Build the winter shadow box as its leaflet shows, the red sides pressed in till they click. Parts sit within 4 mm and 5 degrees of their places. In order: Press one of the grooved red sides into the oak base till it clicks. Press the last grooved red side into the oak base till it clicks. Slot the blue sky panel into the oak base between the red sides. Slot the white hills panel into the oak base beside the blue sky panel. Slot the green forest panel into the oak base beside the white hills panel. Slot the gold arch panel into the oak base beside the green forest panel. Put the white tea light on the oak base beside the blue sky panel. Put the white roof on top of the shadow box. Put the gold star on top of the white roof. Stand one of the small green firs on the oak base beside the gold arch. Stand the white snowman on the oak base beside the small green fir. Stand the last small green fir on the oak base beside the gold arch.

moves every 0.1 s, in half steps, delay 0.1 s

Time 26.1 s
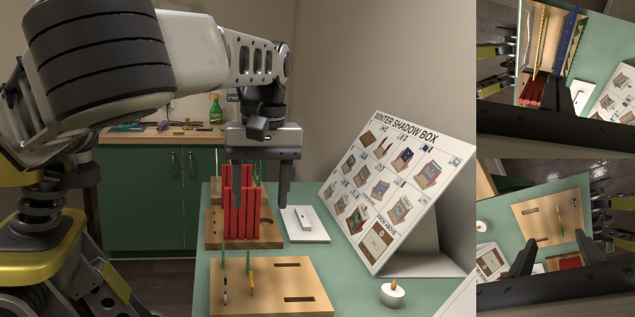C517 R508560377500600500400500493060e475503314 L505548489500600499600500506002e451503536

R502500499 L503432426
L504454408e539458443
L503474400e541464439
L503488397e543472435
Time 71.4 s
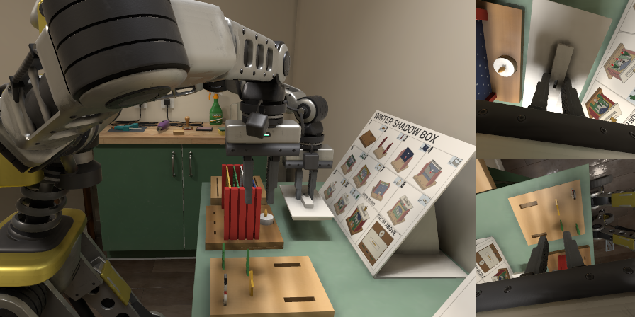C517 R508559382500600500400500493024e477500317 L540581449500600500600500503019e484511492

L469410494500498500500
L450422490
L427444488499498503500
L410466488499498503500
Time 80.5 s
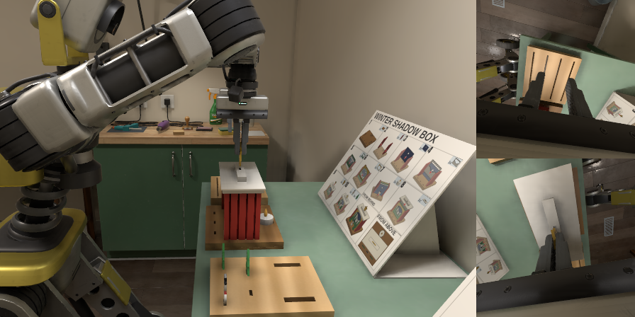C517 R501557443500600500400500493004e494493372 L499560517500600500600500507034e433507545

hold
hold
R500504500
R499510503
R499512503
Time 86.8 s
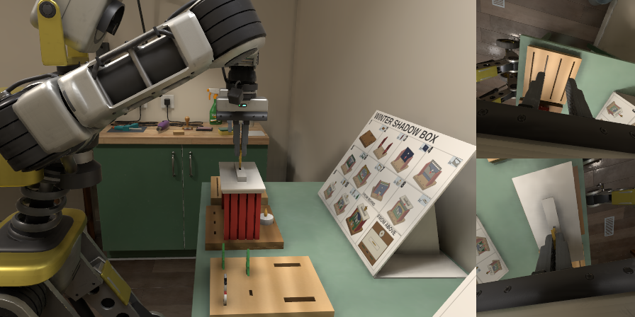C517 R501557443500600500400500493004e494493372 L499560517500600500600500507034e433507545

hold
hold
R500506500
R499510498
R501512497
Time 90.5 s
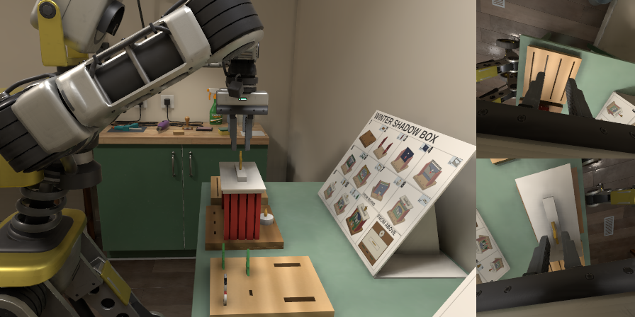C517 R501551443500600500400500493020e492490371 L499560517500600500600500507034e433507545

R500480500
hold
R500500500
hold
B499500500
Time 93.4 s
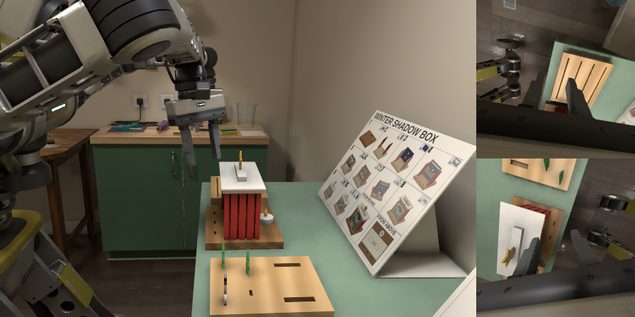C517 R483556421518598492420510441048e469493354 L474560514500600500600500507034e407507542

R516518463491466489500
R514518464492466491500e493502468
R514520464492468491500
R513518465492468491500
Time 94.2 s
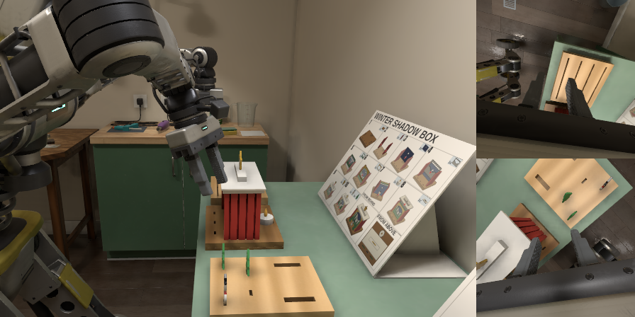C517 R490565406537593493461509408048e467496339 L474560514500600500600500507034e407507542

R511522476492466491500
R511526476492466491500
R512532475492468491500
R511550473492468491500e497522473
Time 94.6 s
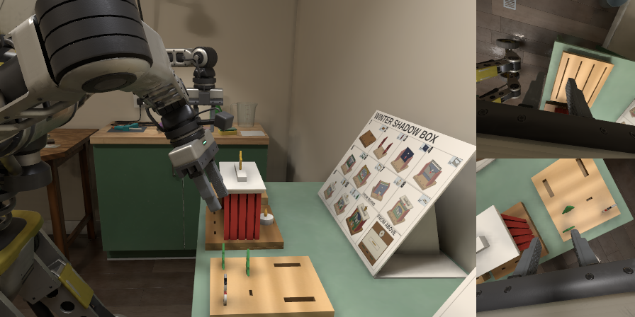C517 R492571400544590498486505401048e466500332 L474560514500600500600500507034e407507542

R509562474492468491500
R506556484494474492500
R503542493497484495500
R500522500498492497500
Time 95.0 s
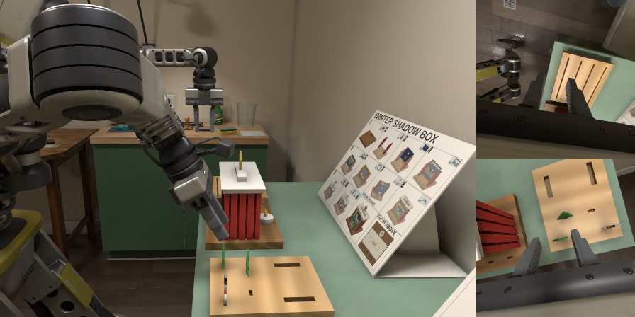C517 R494583397549587503505501400048e466506329 L474560514500600500600500507034e408507542

R500506500
hold
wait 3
R503498501
hold
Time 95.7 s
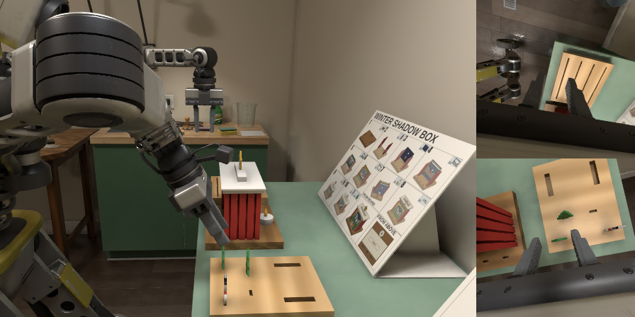C517 R494583397550587503507500400048e466506329 L474560514500600500600500507034e408507542

hold
hold
R500516500
R500530500
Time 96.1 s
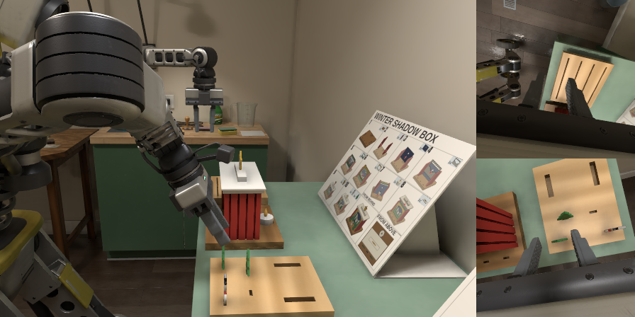C517 R494585397550587503506500400048e467507329 L474560514500600500600500507034e408507542

R500540500
R499546498
R500542500
R502532499
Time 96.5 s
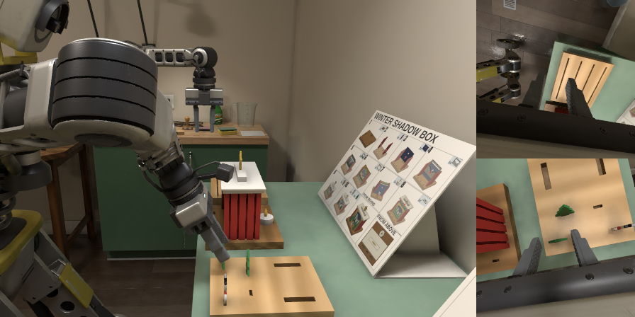C517 R494594397550587503506500400048e469513331 L474560514500600500600500507034e408507542

R500516500
hold
R500500500
R500500500498498501460
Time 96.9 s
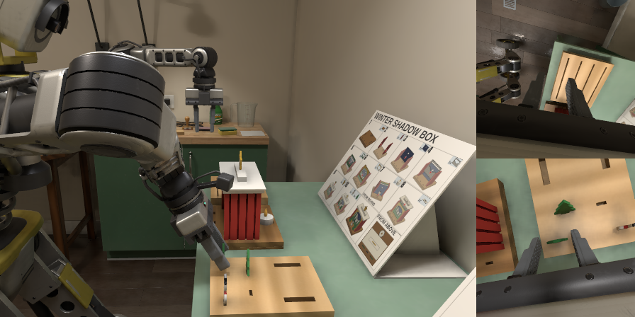C517 R494596397550587503506500400048e470514331 L474560514500600500600500507034e408507542

R500500500498498501460
R500500500500500500467
hold
hold
hold
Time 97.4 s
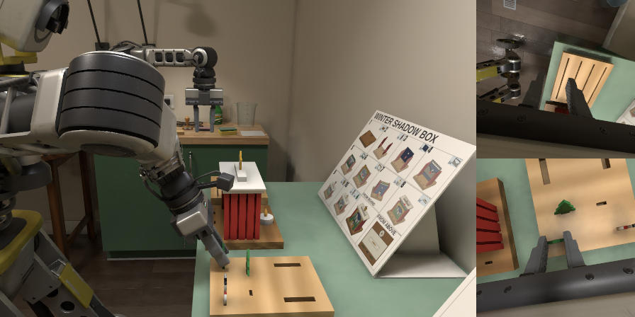C517 R494596397550587503507500400025e470514331 L474560514500600500600500507034e408507542

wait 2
R500480500
R497462507
R487460538e508470533
R477470573e524474573
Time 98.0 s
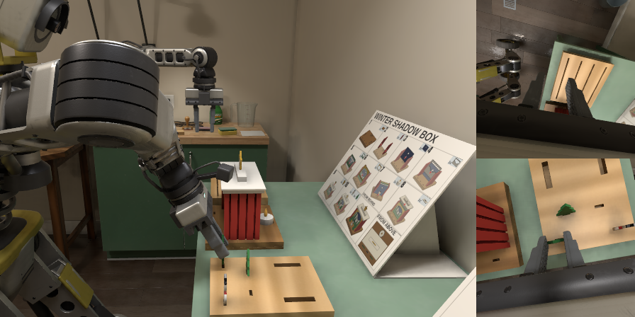C517 R493590400550587503507500400025e470510334 L474560514500600500600500507034e408507542

R471482594e531486597
R470490599e527496605
R477494602
R483494605
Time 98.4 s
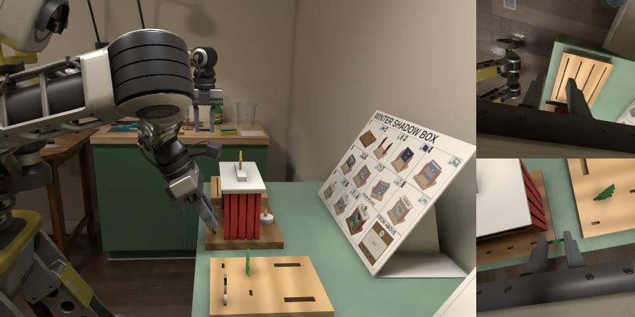C517 R487587421550587503507499400025e475508356 L474560514500600500600500507034e408507542

R491494605
R498496605
R505500605500498500500
R508504598
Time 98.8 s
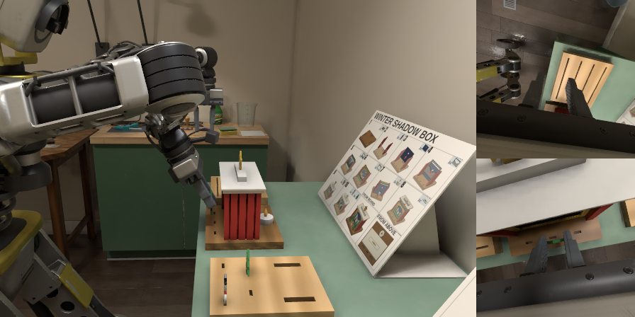C517 R486586445549587502507499400025e475511378 L474560514500600500600500507034e408507542

R505520569
R506530537
R504524514
hold
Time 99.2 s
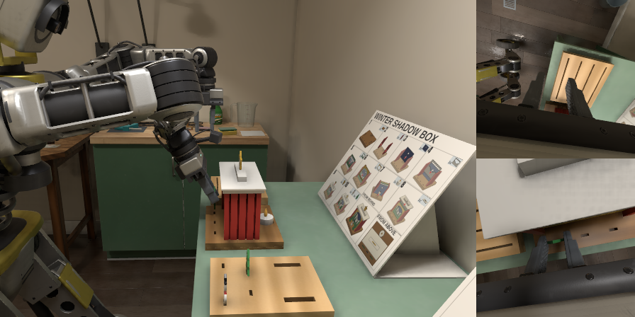C517 R487591455550587503507499400025e473516388 L474560514500600500600500507034e408507542

hold
hold
hold
R499508498
R499514498
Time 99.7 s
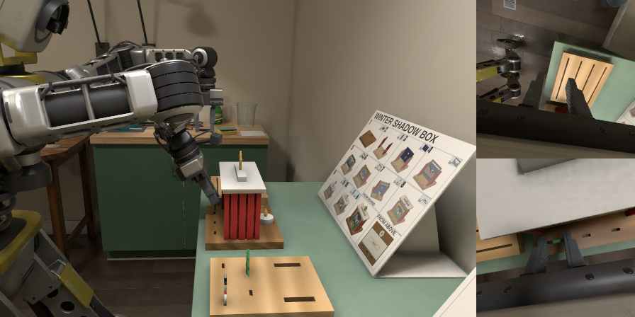C517 R487591455550587503507499400025e473517388 L474560514500600500600500507034e408507542

R497514499
R500510500
R500508500
hold
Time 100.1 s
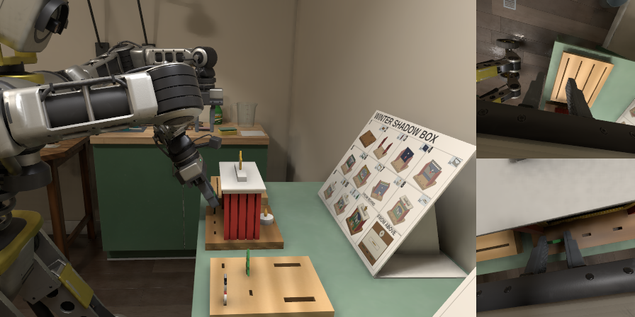C517 R486593455550586503507499400025e473517388 L474560514500600500600500507034e408507542

hold
R500504500
R500502500
hold
R500504500
hold
R500506500
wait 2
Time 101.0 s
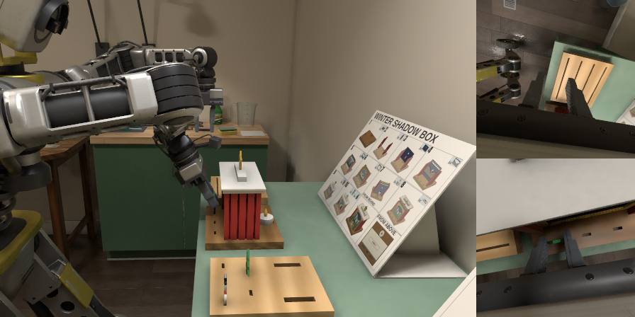C517 R486593455550587503507499400025e473517388 L474560514500600500600500507034e407507542

R500496500
R500488500
R502486499
hold
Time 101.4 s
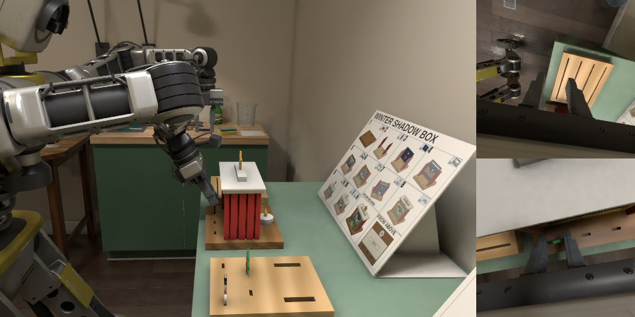C517 R486591455550587503508499400025e473516388 L474560514500600500600500507034e408507542

hold
hold
R501506502501500504500
R501512502500500507500
R500514500499500506500
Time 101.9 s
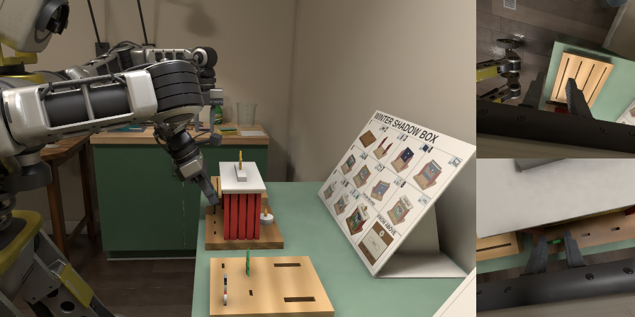C517 R487592455548588503507499400025e473517387 L474560514500600500600500507034e408507542

R500510500499500503500
R500506500
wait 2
R500504500
R498502501
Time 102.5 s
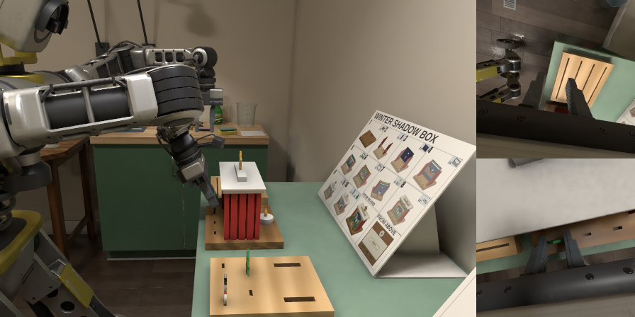C517 R486593455546589503507499400025e473518387 L474560514500600500600500507034e408507542

R497502499
hold
R500504500
R500506500
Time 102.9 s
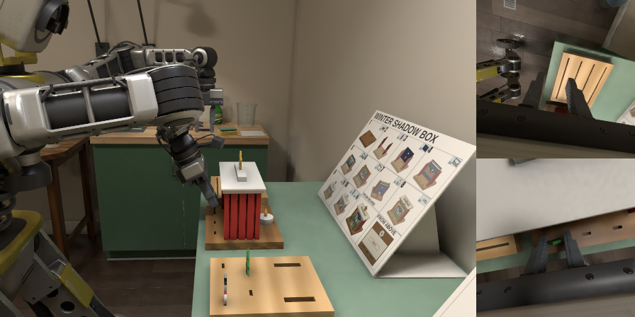C517 R486593455546589503507499400025e473518387 L474560514500600500600500507034e408507542

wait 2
R500496500
R501486502
R503486501
hold
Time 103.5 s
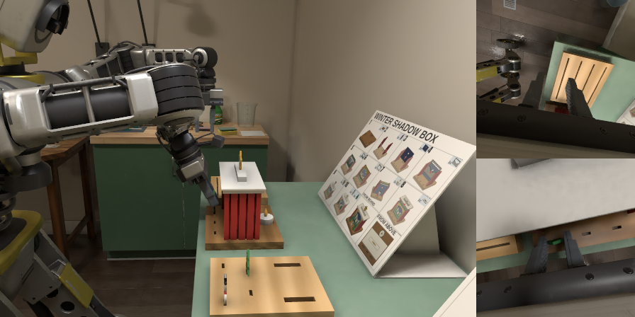C517 R486591455546589503508499400025e473517387 L474560514500600500600500507034e408507542

hold
hold
R500506500501500504500
R500512500499500510500
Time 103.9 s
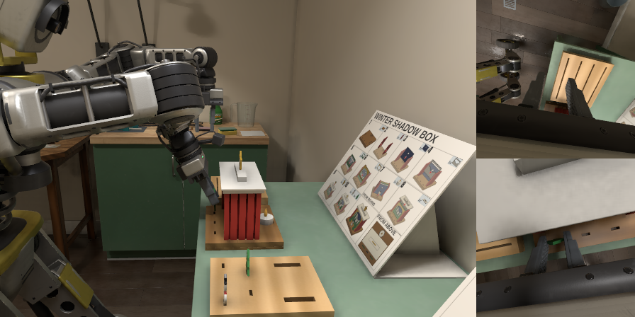C517 R486592455545589503507499400025e474517387 L474560514500600500600500507034e407507542

R500512500
R499510498
hold
R499506498
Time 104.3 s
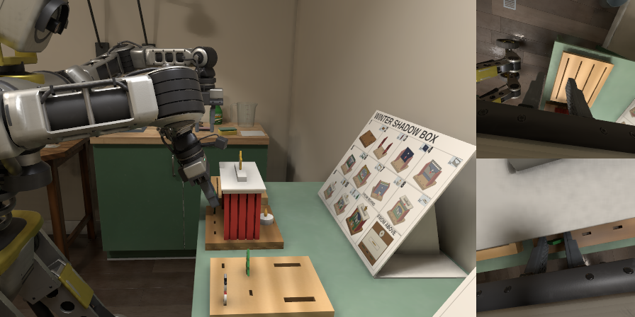C517 R486593455542590503508500400025e474518386 L474560514500600500600500507034e408507542

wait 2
R499504498
R499502498
hold
R498502497
R499504498
R500504500
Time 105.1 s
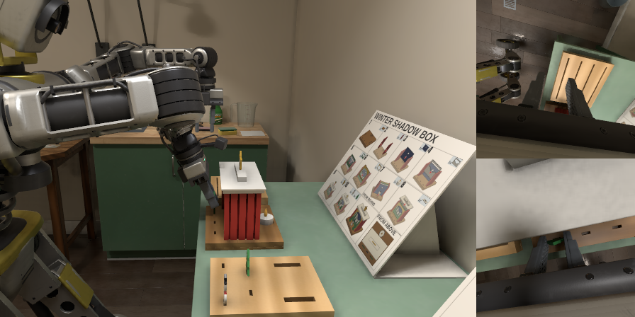C517 R486593454542591503508499400025e474518386 L474560514500600500600500507034e408507542

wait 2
R500500500
hold
R500502500
R500510500
R501516502
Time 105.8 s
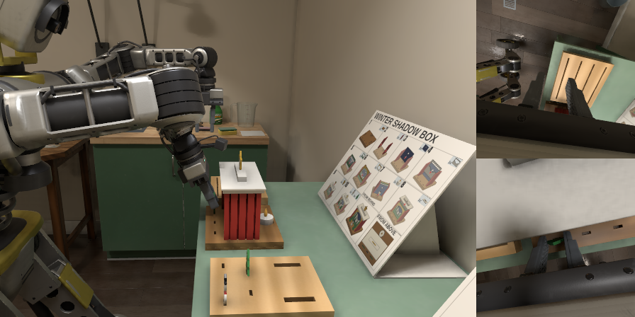C517 R486594455542591503508499400025e474519387 L474560514500600500600500507034e408507542

R501512502
hold
hold
R500502500500500500517
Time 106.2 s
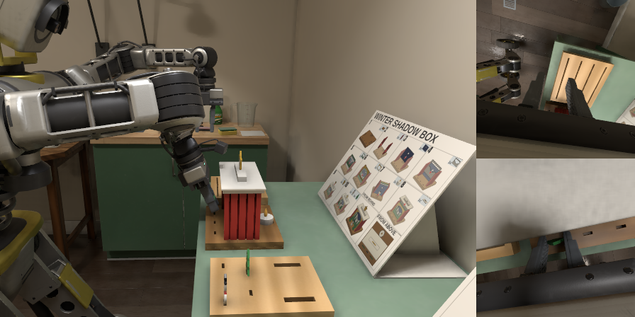C517 R486596455542591502507499400025e474520387 L474560514500600500600500507034e408507542

hold
hold
hold
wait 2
R496482501
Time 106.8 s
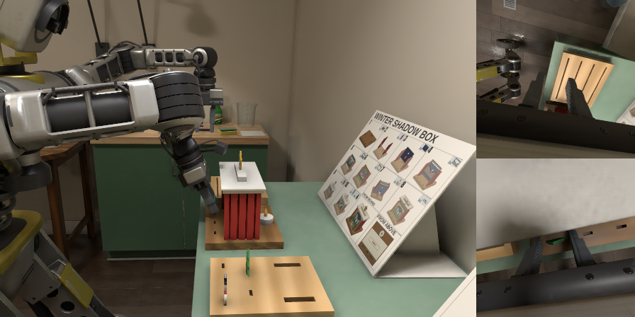C517 R486596455542591502507499400042e474520387 L474560514500600500600500507034e408507542

R492462498
R491452494
R492454481
R496464450
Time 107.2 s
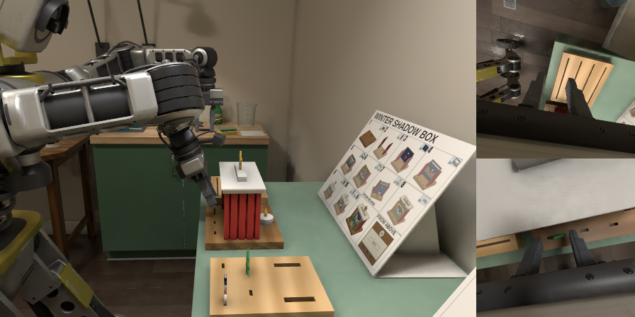C517 R485588454542591503508499400042e474514384 L474560514500600500600500507034e407507542

R498478417501500497504
R498490400
R499496397501500497500
R502500398
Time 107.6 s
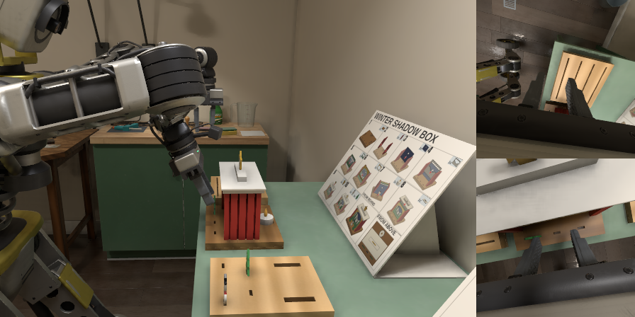C517 R484584436544590503508500400046e476510365 L474560514500600500600500507034e407507542

R503500397499500498500e490488406
R506502397499500498500e482488401
R512500398501502497500e474494400
R516500398e464498396
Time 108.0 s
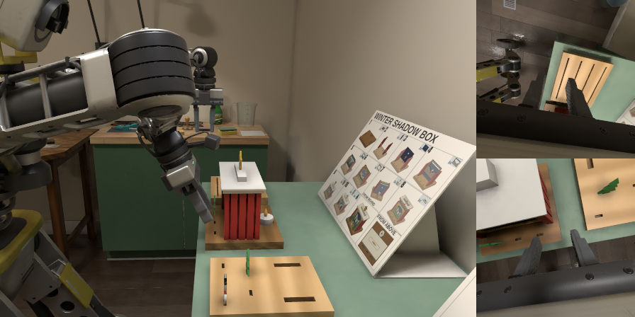C517 R485584413545589504508500400046e472508342 L474560514500600500600500507034e407507542

R519500398499500498500
R523500401498500497500
R525500401499500496500
R525500401
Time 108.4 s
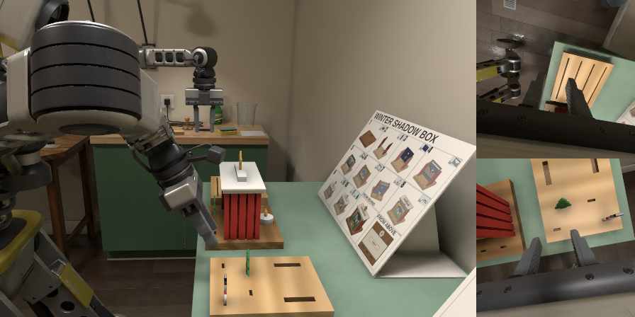C517 R490584391547588504508500400046e461510319 L474560514500600500600500507034e407507542

R524500407501500497500
R520500426e436536432
R516500448
R508500473
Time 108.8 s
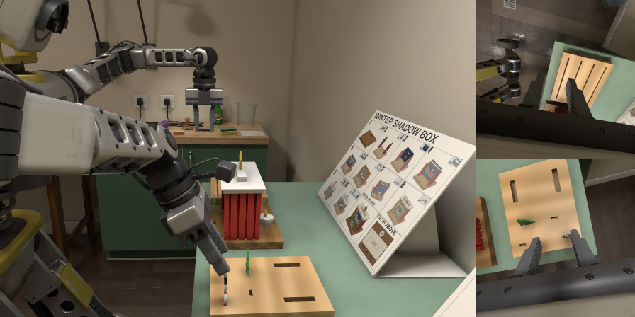C517 R495584373549587505508501400046e447516303 L474560514500600500600500507034e407507542

hold
R500500500
hold
R500502500
R500516500
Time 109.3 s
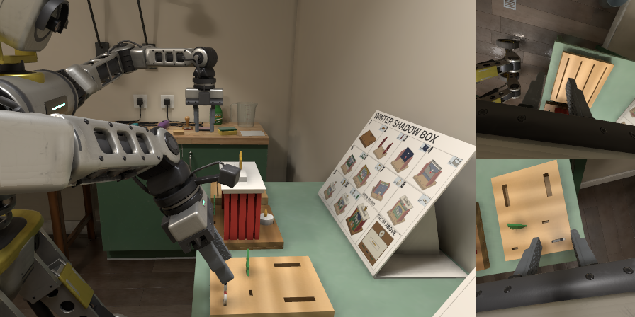C517 R496584370549587504508500400046e446517303 L474560514500600500600500507034e408507542

R500532500
R502544499
R500548500
R498544501e508528502
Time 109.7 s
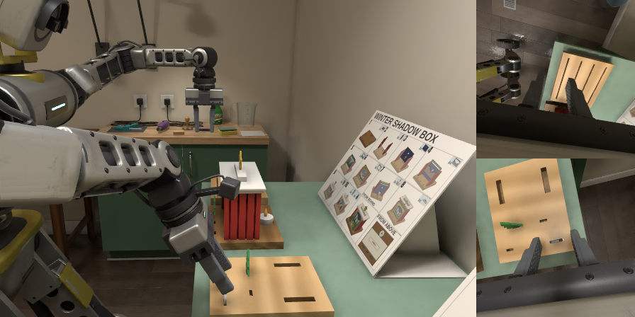C517 R496591370549587504508500400046e448520304 L474560514500600500600500507034e408507542

R500534500e506526501
R502520499e503512501
Re501506502
hold
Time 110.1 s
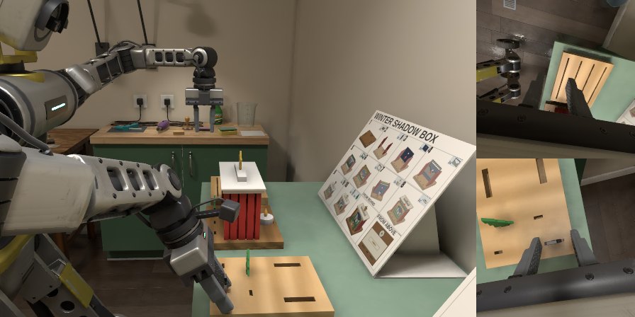C517 R496598370549587504508500400046e449524304 L474560514500600500600500507034e407507542

R498500501500500500460
R500500500500500500460
R500500500500500500462
hold
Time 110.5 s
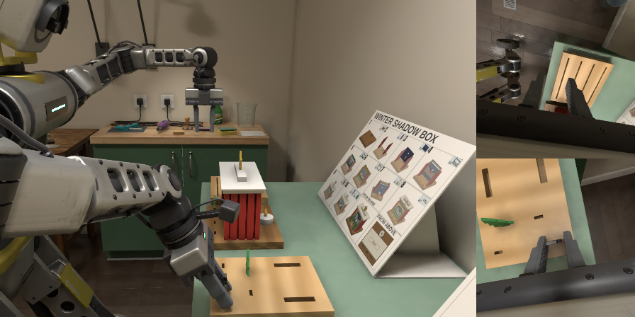C517 R496597371549587504508500400026e449524304 L474560514500600500600500507034e408507542

hold
hold
R500480500
R499458506
R489446531
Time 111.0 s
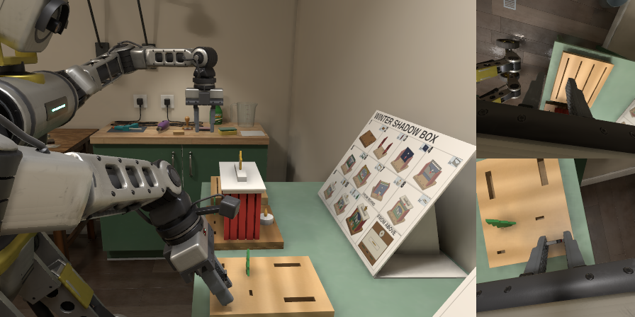C517 R496593371549587504508500400026e448522304 L474560514500600500600500507034e408507542

R482448563
R475466589e570468569
R472486603e582474590
R473498607e580486605
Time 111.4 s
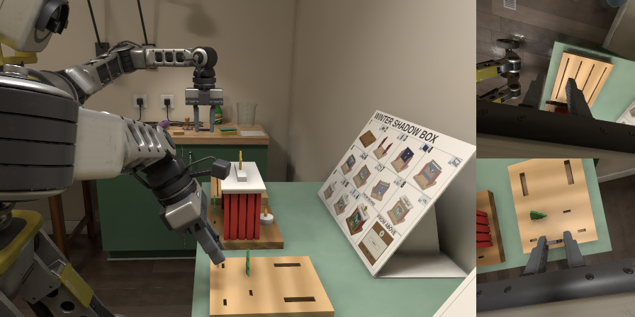C517 R491585389549587504508500400026e462516318 L474560514500600500600500507034e408507542

R478504608e570494612
R484504609502500499500e558498615
R490504610
R497502610
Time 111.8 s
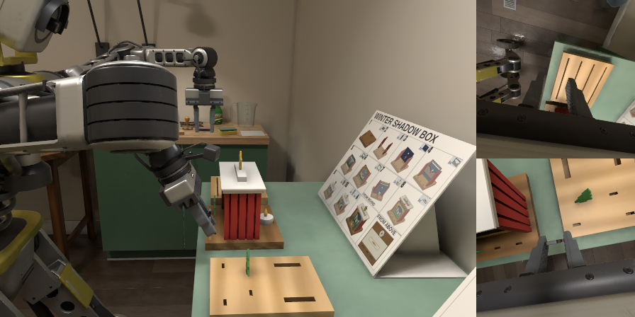C517 R487586413549587504507500400026e475516344 L474560514500600500600500507034e408507542

R501504610
R504508608
R506514602
R504524574
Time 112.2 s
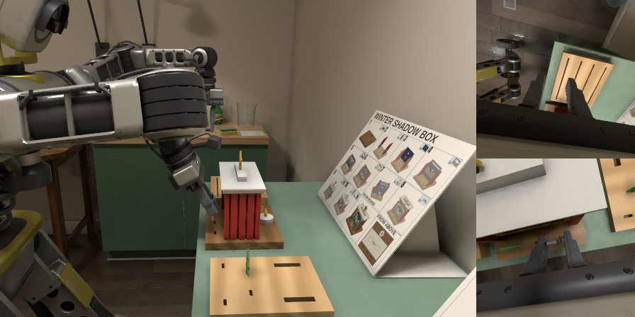C517 R487588436549587503507500400026e478519368 L474560514500600500600500507034e408507542

R503532541
R503524515
R501510502
hold
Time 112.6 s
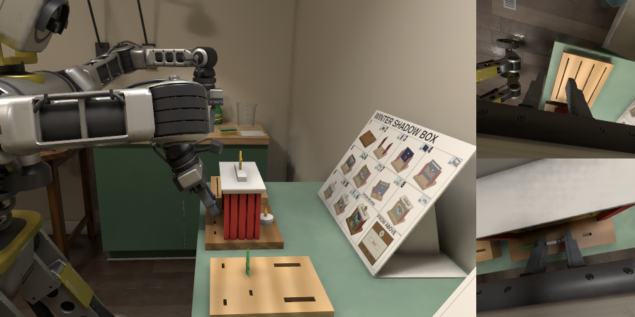C517 R487592442549587504507501400026e477522373 L474560514500600500600500507034e408507542

hold
hold
R500506500
R500512500
R500514500
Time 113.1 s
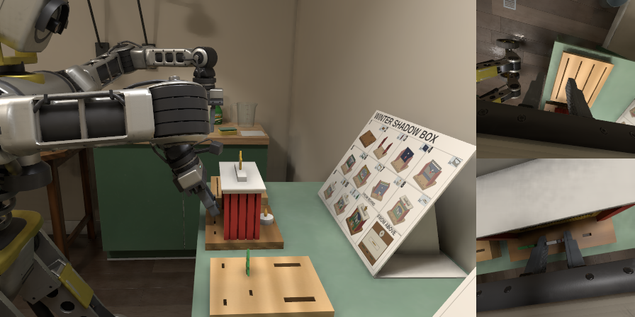C517 R487593442549587504507501400026e477523373 L474560514500600500600500507034e408507542

R500512500
hold
hold
hold
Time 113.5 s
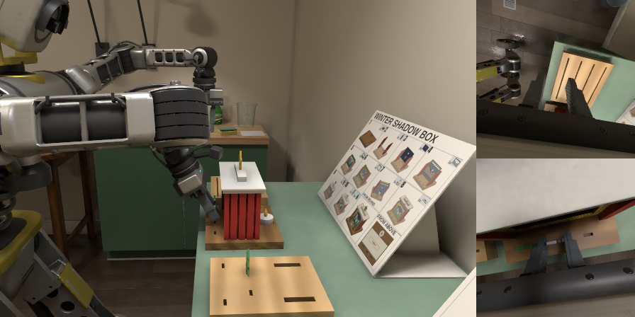C517 R487595442549587504507500400026e477524374 L474560514500600500600500507034e408507542

R500508500
R500516500
R500514500
hold
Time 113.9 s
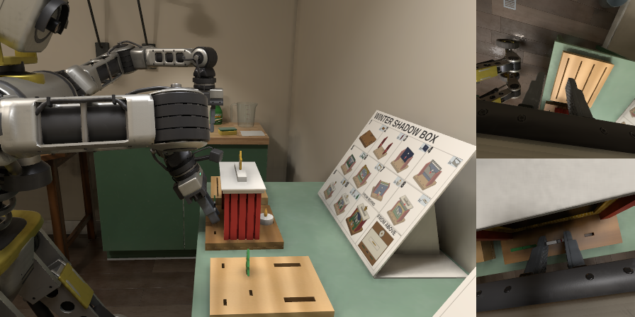C517 R488597442549587504507500400026e477525374 L474560514500600500600500507034e408507542

hold
R500502500501500502516
hold
hold
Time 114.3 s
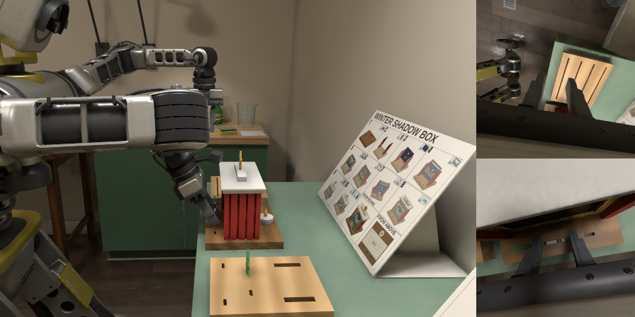C517 R488598442549587505508501400042e478525374 L474560514500600500600500507034e408507542

hold
hold
hold
R497482499
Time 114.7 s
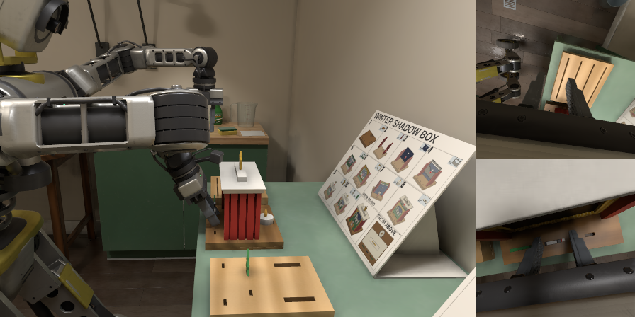C517 R488598442549587505507501400042e478525374 L474560514500600500600500507034e408507542

R493462500
R490450499
R491446497
R494434492
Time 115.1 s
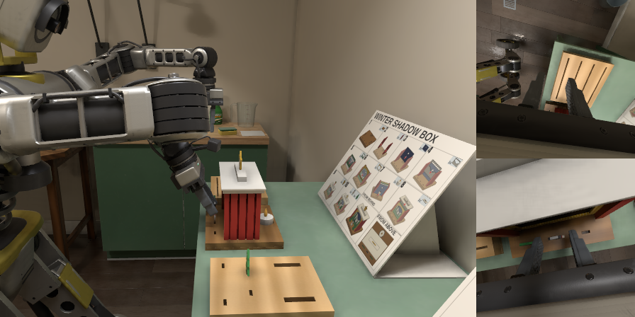C517 R486588441549587505508501400042e477520372 L474560514500600500600500507034e408507542

R498422482500500500506
R495422460
R494434434
R497452416
